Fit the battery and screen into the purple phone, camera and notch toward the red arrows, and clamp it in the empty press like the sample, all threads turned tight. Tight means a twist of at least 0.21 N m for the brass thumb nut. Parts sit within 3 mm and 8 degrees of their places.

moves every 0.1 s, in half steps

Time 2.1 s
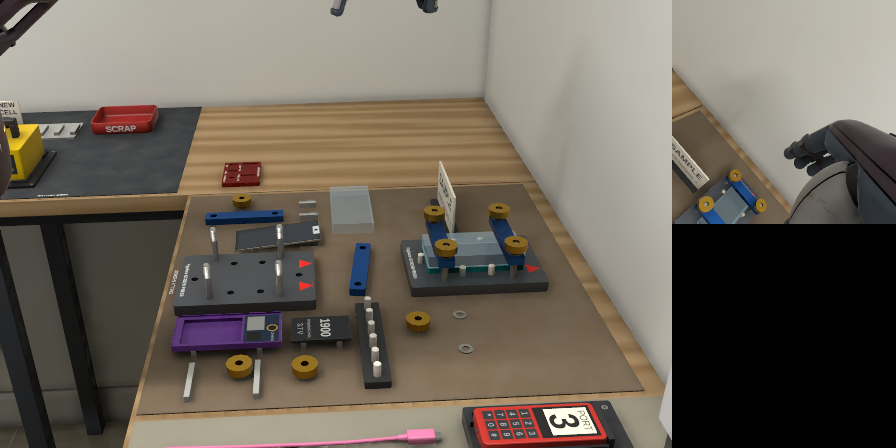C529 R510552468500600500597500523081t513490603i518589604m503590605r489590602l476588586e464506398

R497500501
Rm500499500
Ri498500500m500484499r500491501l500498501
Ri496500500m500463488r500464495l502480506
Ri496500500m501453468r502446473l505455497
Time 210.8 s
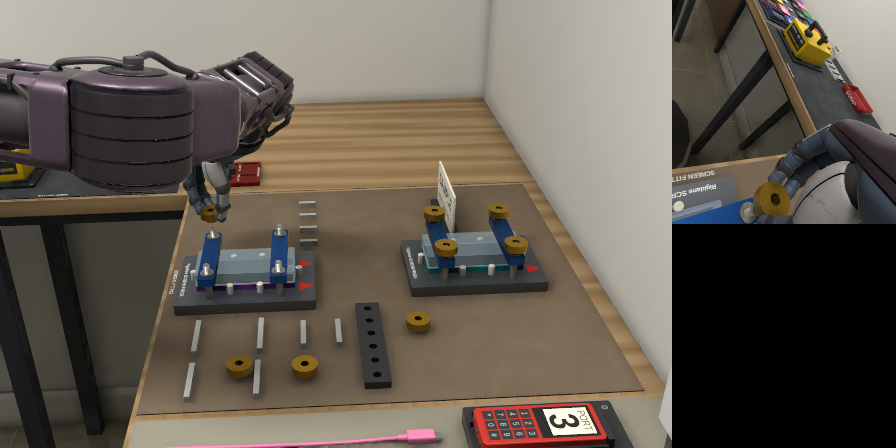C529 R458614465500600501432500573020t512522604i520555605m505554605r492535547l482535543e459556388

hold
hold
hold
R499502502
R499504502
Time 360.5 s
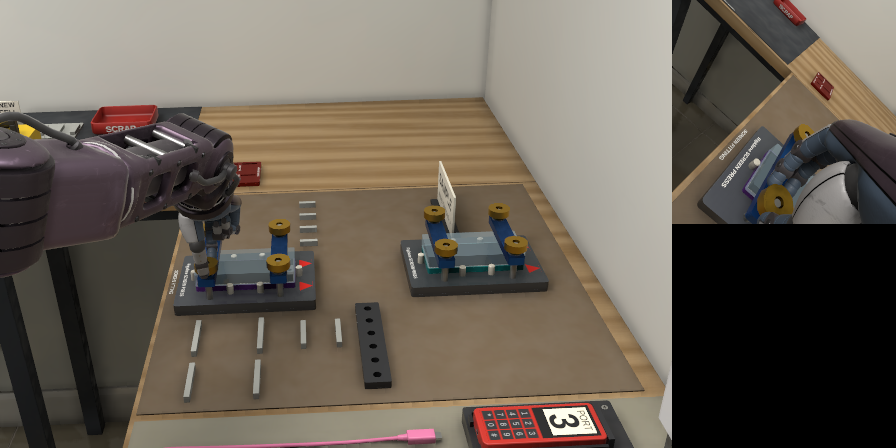C529 R458619443499600500493500600018t512524604i520553605m504556605r492534548l482534543e440557361

R499500502498542499500t504528488
R499500502498558499500
R499500502500560500500
R501500503500542500500
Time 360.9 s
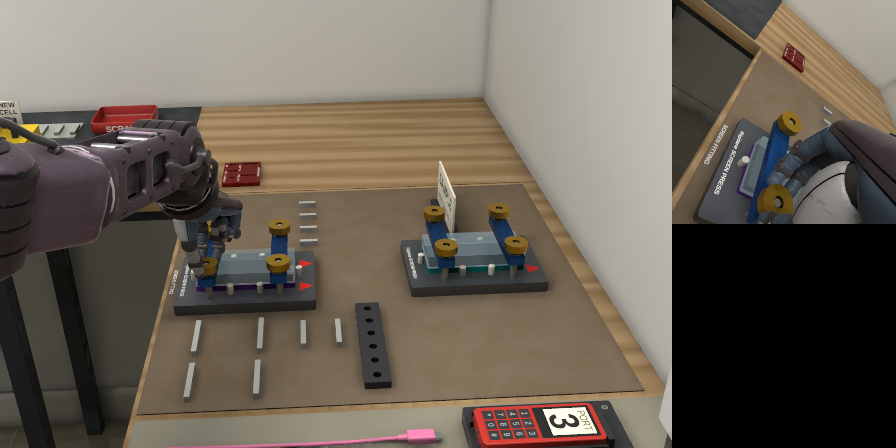C529 R458619443500600499524501597018t513524604i520553605m504556605r491535547l482535543e437557359

hold
hold
hold
R500500500500522500500
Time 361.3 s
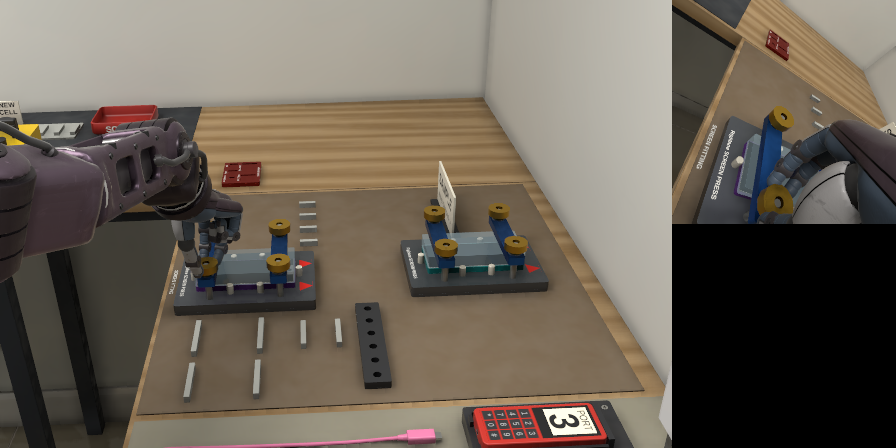C529 R458619443499600499532501595018t512524604i520553605m504556605r491535547l482535543e437557359

R500500500500544500500
R500500500500560500500
R502500501500560500500
R502500501500542500500
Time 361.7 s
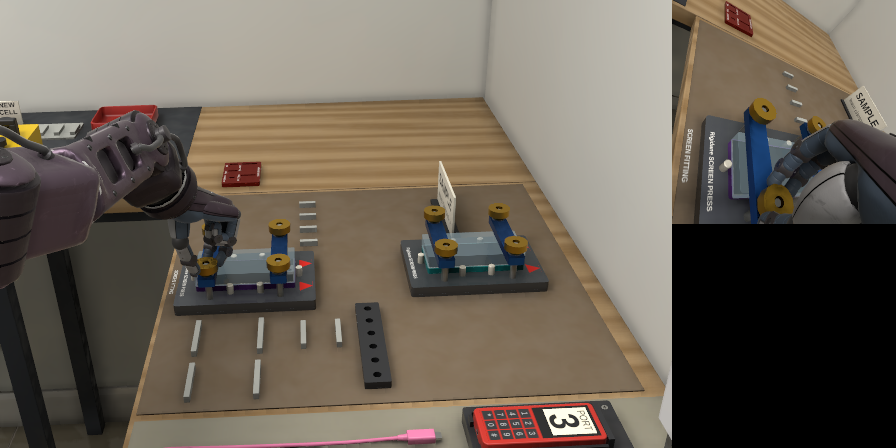C529 R458619443499600500560500580018t512524604i520553605m504556605r491535547l482535543e438559359

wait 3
Rt503522492i498490496m500488495r500501500
Rt501508498i499496499m500496499
Rt500499500i500501500m500501500r500499500
Rt500497500i500503500m500503500r500499500
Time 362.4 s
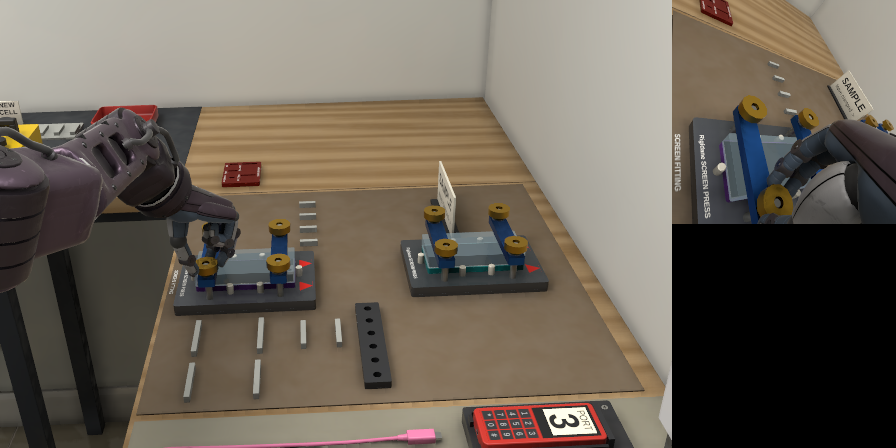C529 R458619443499600500566500575020t511522604i520554605m504557605r492535547l482535542e438559360

R500500500t500496500i500505500m500505500
Rt501492500i500508500m500508500r500500503l500498502
Rt501494500i499508500m501504500r500499503l500498504
Ri499505500r500499506l500499503
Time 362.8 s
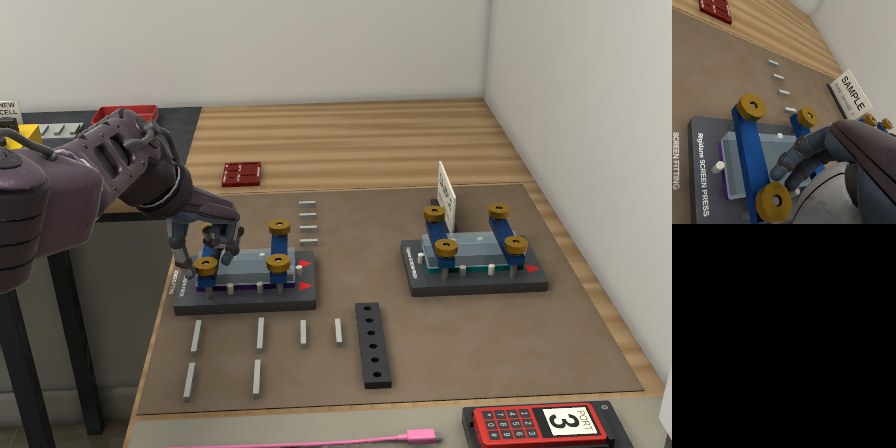C529 R458619443499600500567500575033t512517604i520561605m504563605r492534548l482534544e438559360

R498500504500494500500t500499500i500501500l501500505
R497500501500464500500i500499500
R498500499498430499500t500501500r500500502
R498500499500410500500r500500502
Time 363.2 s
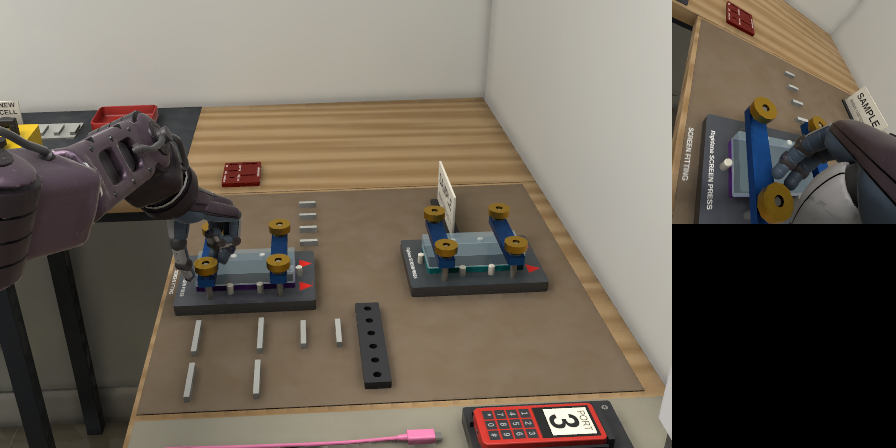C529 R458619443499600499549501587036t512515604i520563605m505563605r492534554l482533549e437558359

R500498500500406500500l500500501
R501498503502402501500e523490517
R499498502503398499500
R498498504503408499500
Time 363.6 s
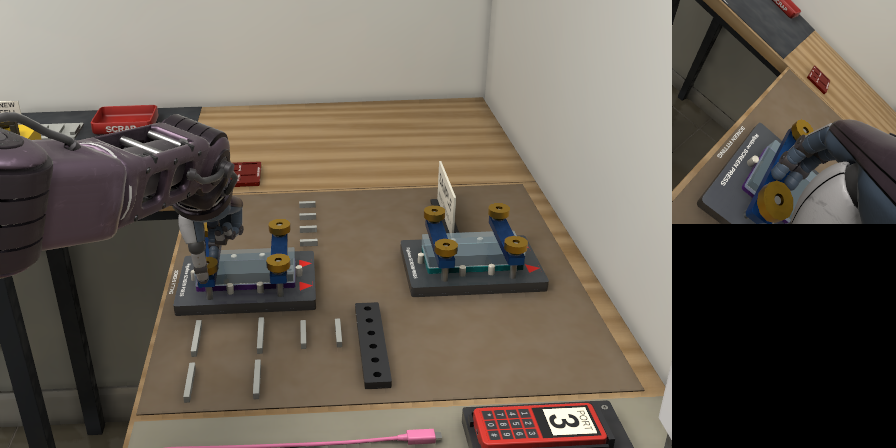C529 R458619442500600499488501599035t512516604i520563605m505563605r492533555l482533550e440557361

R496498503502444501500
R496498503500476500500
hold
R496500500500500500500t500504500i500495500m500495500
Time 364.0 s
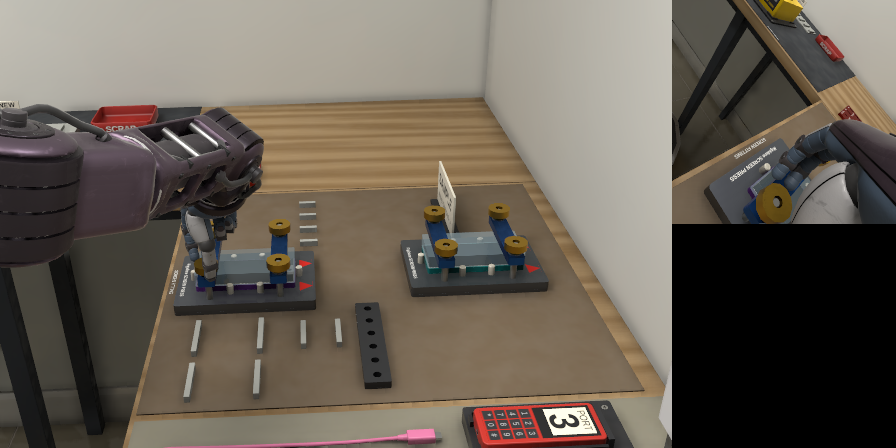C529 R458619443500600500463500593035t512516604i520563605m505563605r492533555l482533550e443557365

R497500501
Rm500495500
Rt500503500i500495500m500495500
Rt500503500m500495500
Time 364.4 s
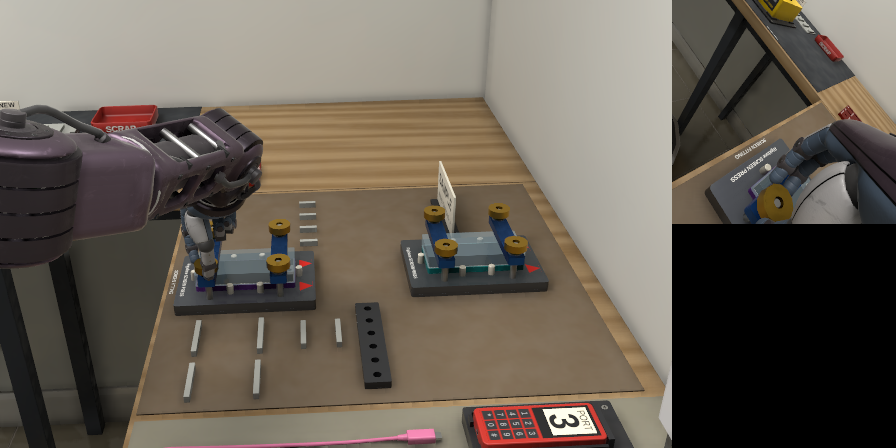C529 R458619443500600500464500593025t512519604i520558605m505558605r492533555l482533550e443557364

Rt500503500i500495500m500495500
Rt500504500i500495500m500500499
Rt500502500i500499500m500497499
Rt501514496i499494497m500491496r500500499l500500499
Rt502523492i498489496m500487495r500500497l500500498
R500500500500508500500
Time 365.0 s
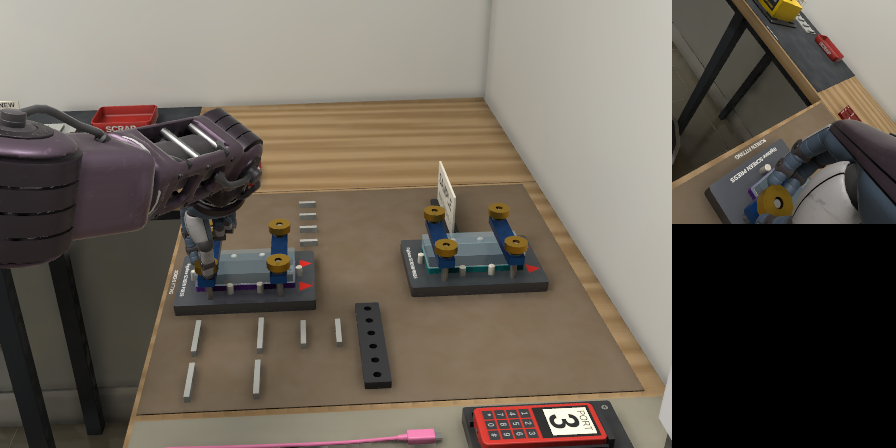C529 R458619443500600500464500593020t513522604i520554605m505556605r492533555l482533549e443557364

R499500502500528500500m499487495l501500498
R499500502498546499500t501520493r500500498l501500498
R499498502498556499500t502523491i498488496m499485494r500500498
R501500503500558500500t505526489i498487495m500484493r500500498l500500498
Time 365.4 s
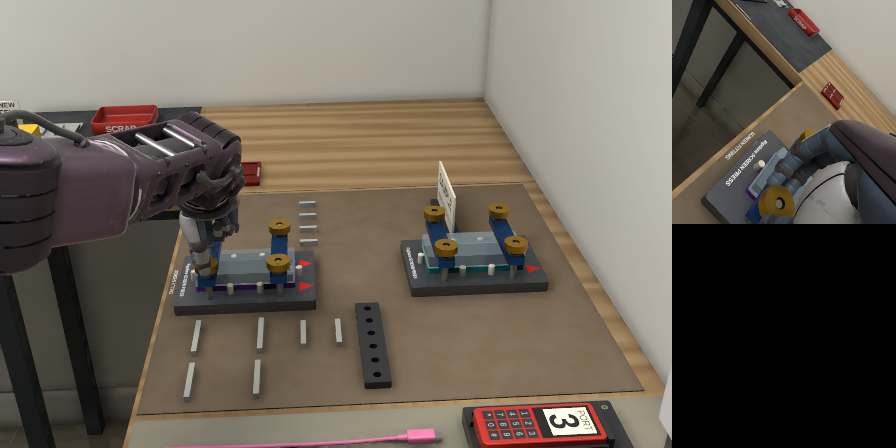C529 R458619443499600499488501599018t510523604i520552605m505556606r492533551l483533547e440557361

R502500501500558500500t507529488i498486495m500481492r500500498l500500498
R502500501500558500500i498487495r500500498
R502500501498560499500m497481491r500501498l500500498
R504500502500552500500t510529488m496480491l500501498
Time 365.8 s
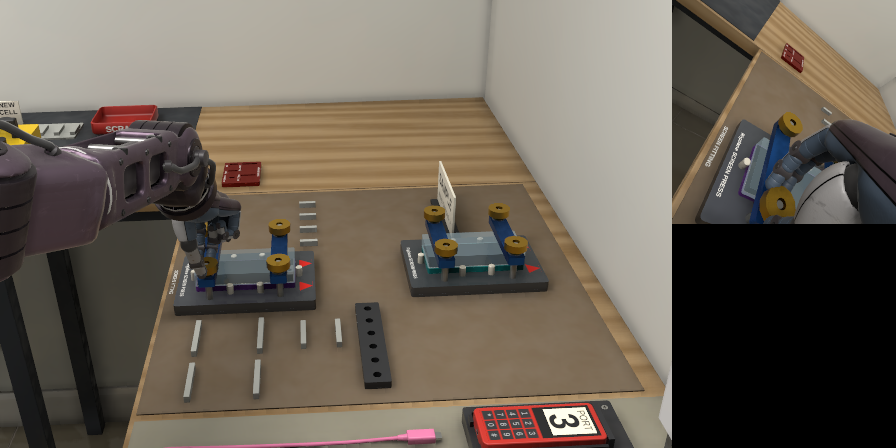C529 R457619443499600500525501597017t507524603i520551604m507556606r492533549l482533545e437557359

R504500500501532498500
R504500500t512529487r500501499
R504500500498504499500
hold
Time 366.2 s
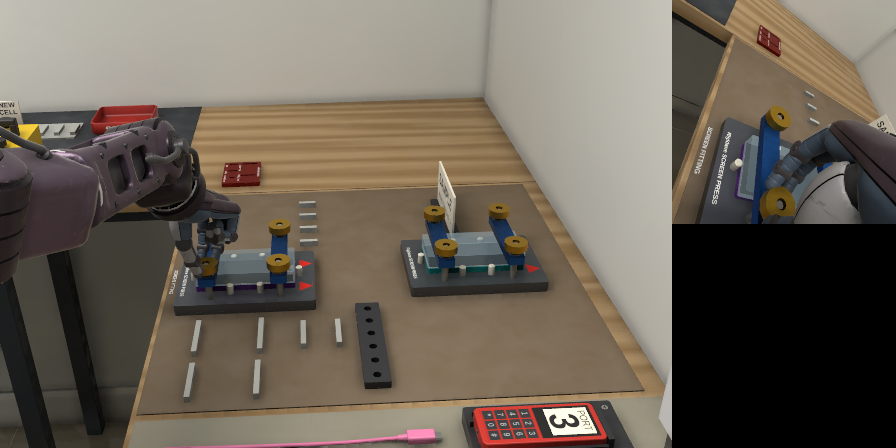C529 R457619443499600500538500593017t509524604i520550604m507556606r492535548l482534543e437558358

hold
Rt509526490i498490496m497482492r500501499l500501500
Rt504511497i499496498m499492497
Rt500499500i500501500m501500500r500499500l500499500
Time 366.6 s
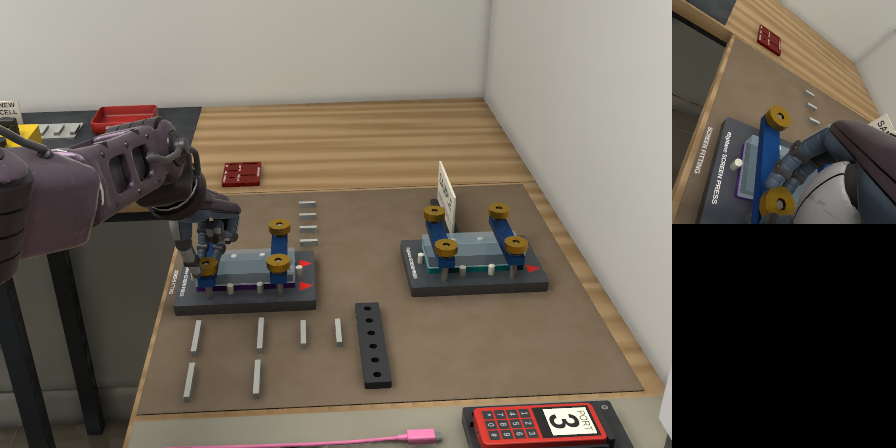C529 R458619443499600500538500592018t510523604i521551604m506557606r492536547l482535543e437558358

Rt500497500i500503500m501503500r500499501l500499500
Rt500496500i500504500m500504500
Rt501491500i499511500m499509499r500500502l500499503
Rt502493500i499512500m499506499r500499505
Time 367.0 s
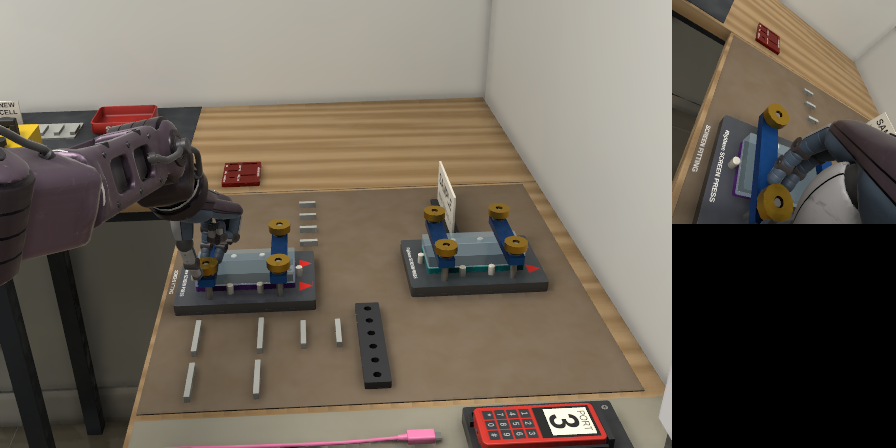C529 R458619443499600500539500592028t510518604i521557605m507562606r492534548l482534544e437558358

Ri499510500m499503499r500499504l501499505
Rt502499501i499503501
Ri500499500m499499500r500500502l500500503
Ri500498500
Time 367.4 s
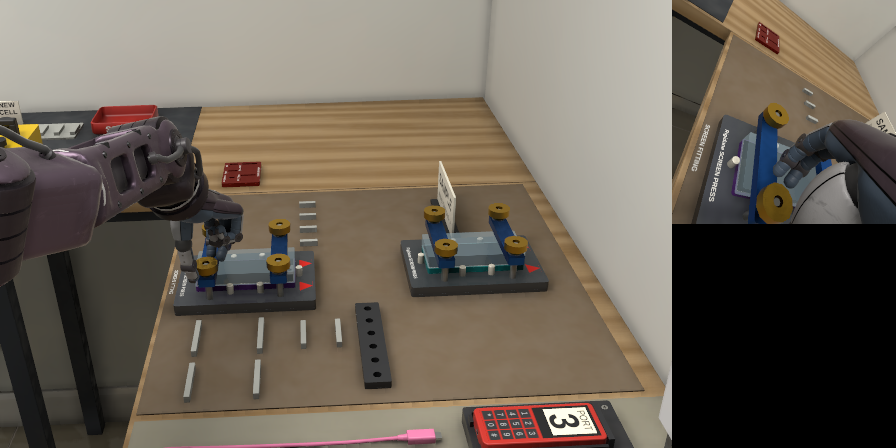C529 R458619443499600500539500592038t512514605i520565605m506564605r492533553l482533549e437558358

Rr500500502
Rl500500501
Rr499500502
R497500501500488500500t500503499m500499500e501492498
R498500499500456500500t501508498i500497500m500497499r500501500l501500499
R500500500498426499500t500501499i500499500m500499500r500501500l501500500
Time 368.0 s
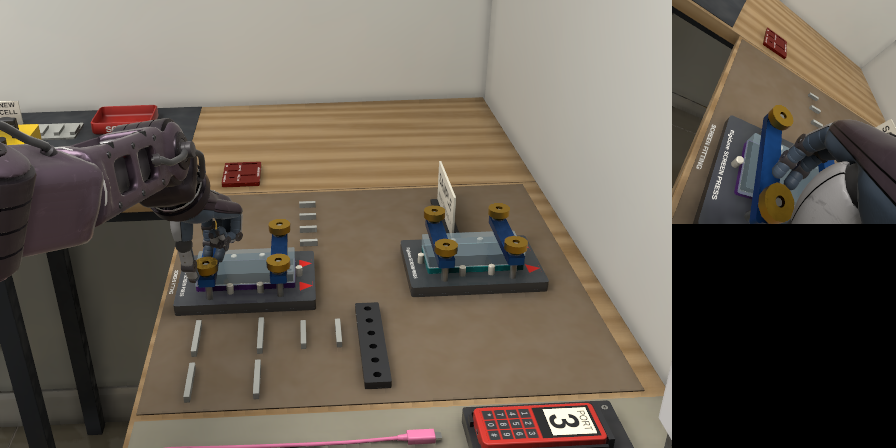C529 R458619443499600499529501596034t513517604i520564605m505563605r491534555l482533550e437557359

R502498501500408500500t500498500
R501498503501402498500r500500501
R499496502503400499500
R497498501502410501500
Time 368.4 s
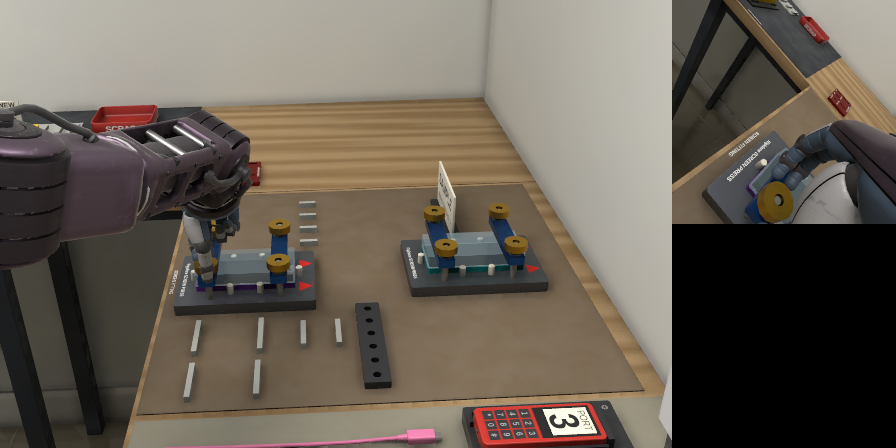C529 R458619442500600499468501595035t513516604i520563605m505563605r492534556l482533550e443556364

R497498501502444501500
hold
R497500501500496500500
Rt500505500i500496500m500495500
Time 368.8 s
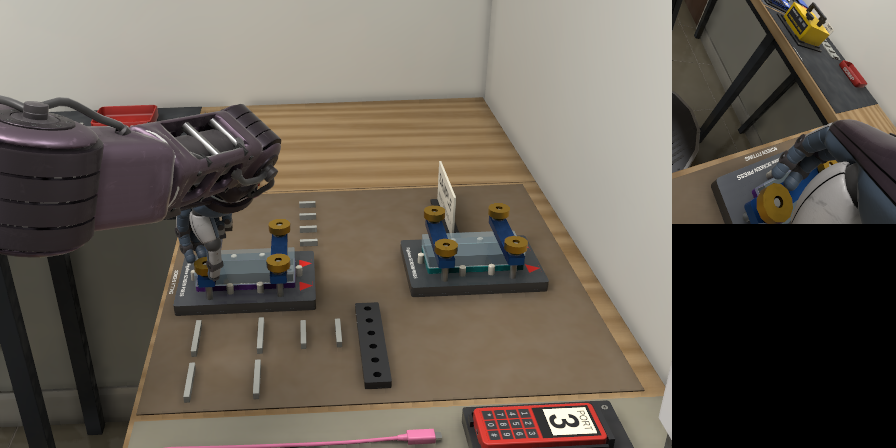C529 R458619442500600500446500584035t513515604i520563605m505563605r492534556l482533550e446557368

hold
Ri500496500m500495500
Rt500503500i500496500m500495500
Rt500503500i500496500m500495500
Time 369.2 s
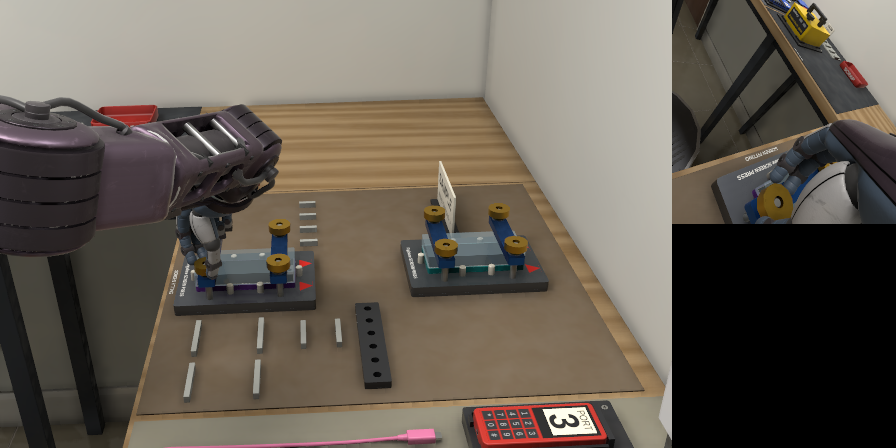C529 R458619443500600500446500584025t513520604i520558605m505558605r492534556l482533550e446557368

Ri500496500m500501500
Rt500503500i500496500
Rt500498500i500496500m500501499
Rt500501500i499500500m500498500
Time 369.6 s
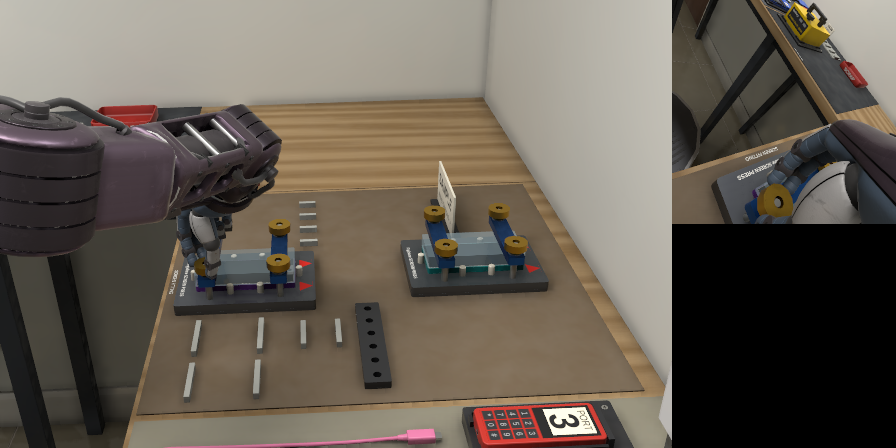C529 R458619443500600500446500584023t513521604i520555605m505558605r492534556l482533550e446557368

Rt501511497i499496498m500493498r500500498l500500499
Rt501515496i499494498m500492498l500500498
Rt501516495i499493498m500492497r500500497
R499498502500506500500t501518494i499491497m499490496l501500498
R499498502500526500500t502520493i498490497m499489495r500500498l501500498
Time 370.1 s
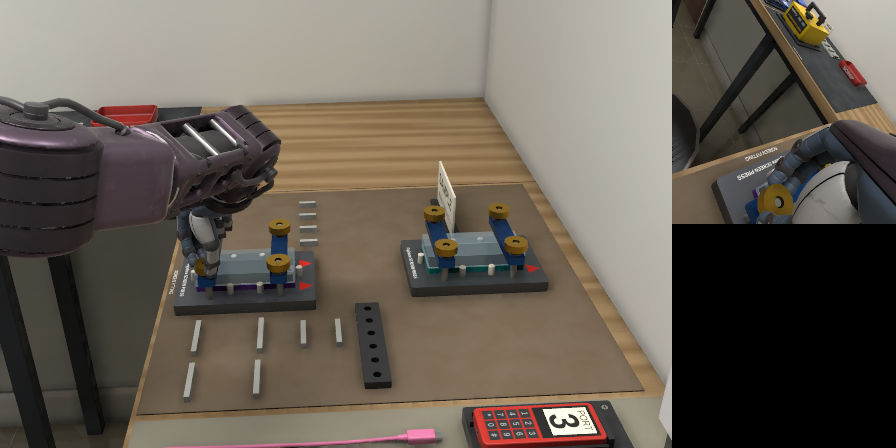C529 R458619442500600500448500585019t513524604i520554605m505557605r492534553l483533548e446557368

R499498502500546500500r500500498e479492475
R498498504500556500500t503523492i498489497m500487495r500500498l500500498
R500498504500558500500t505526490i498488496m500485494r500500498l500500498
R503498504500560500500t507529488i498487496m499483493r500500498
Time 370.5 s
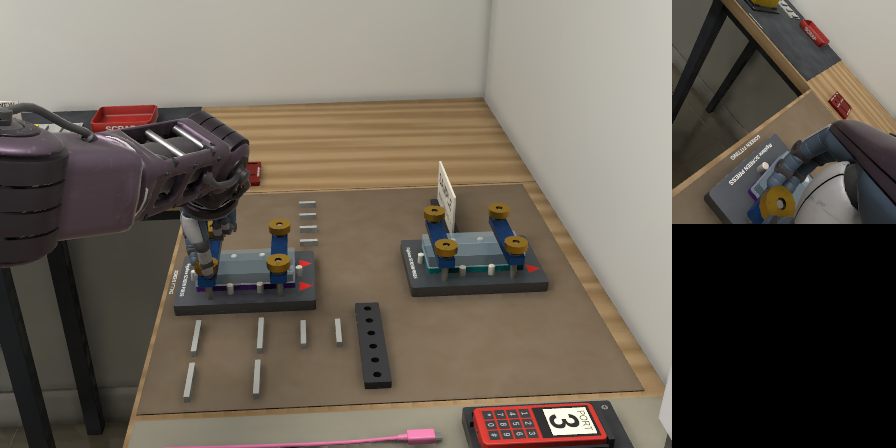C529 R457619443499600500480500598018t508524604i520552604m507557605r492534550l483533545e442556363

R503498504499560497500t510530487r500500498l500501498
R503500504499560497500m498482492r500501498
R505500503500554500500t513530487
R505498503502536501500
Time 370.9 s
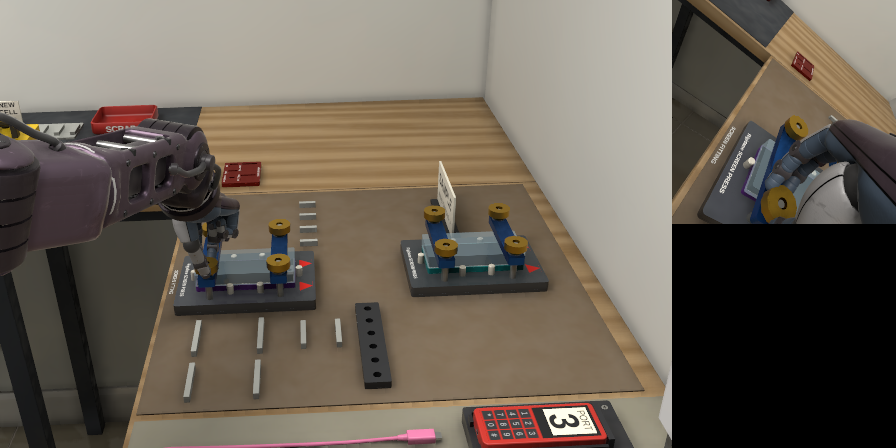C529 R457619443499600500515500599016t504525603i521550605m506558605r492534548l482534544e438556359

R505498503t517530487r499501499l500501499
hold
Rt520530487m498481492
Rt515528489i497491496m498483492r500501499
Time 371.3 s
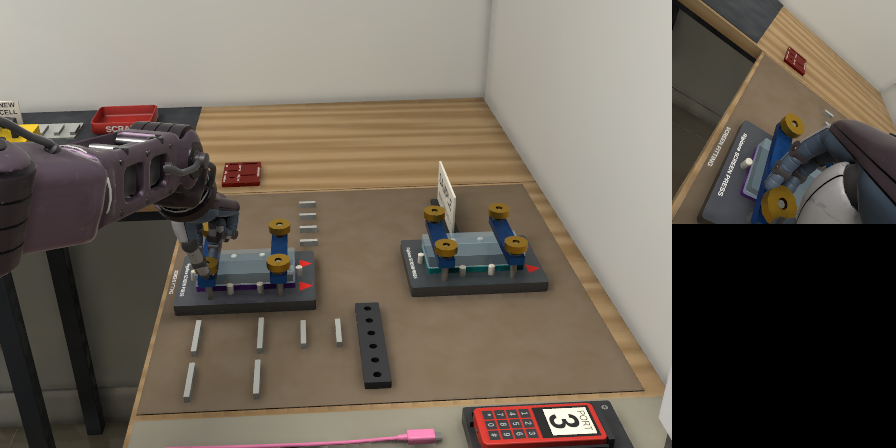C529 R457619443499600500518500598016t503525603i521550604m506557605r491535548l482535543e437556359

Rt509513497i498496498m500492497
Rt500499500i500501500m501500500r500499500
Rt500497500i500503500m502503500r500499501
Rt501495500i500505500m501504500
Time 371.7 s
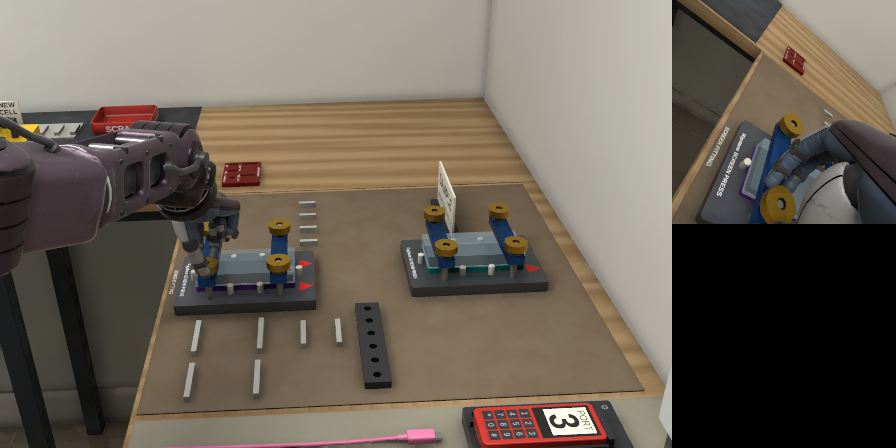C529 R458619443500600500519500598022t502522603i522553605m506559605r492535548l482535543e437556359

Rt505490500i500511500m500510499r500500502l500500502
Rt507492501i499512500m500505500r500499503l500499503
Rt507495501m499501500l500498505
Rt505499501i499503500r500499505
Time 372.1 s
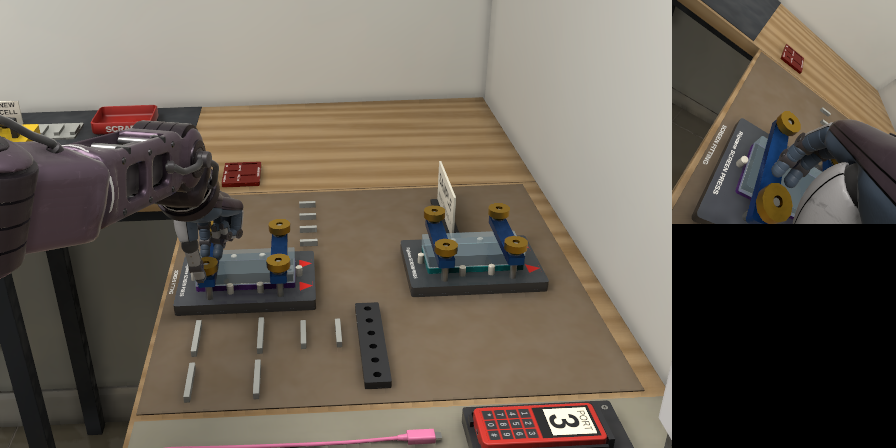C529 R458619443500600500519500598038t509514604i521565605m506565605r492534550l482534546e438556359

Rt503500501i499499501r500500504l500500503
Rl501500501
Rt501500500r500500502l501500501
Rl500500501
Rr500500501l500500501
R499500502498490499500t501501500i500499500m500499500l500500501
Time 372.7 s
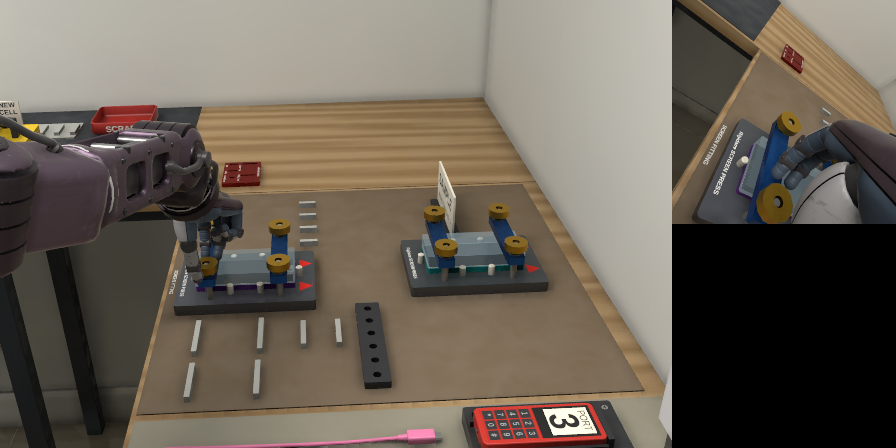C529 R458619443500600500519500598037t512514604i520564606m505564605r492533555l482533549e438556359

R500500500498460499500
R500500500498430499500
R500500500500410500500
R499498502502406501500e540496541
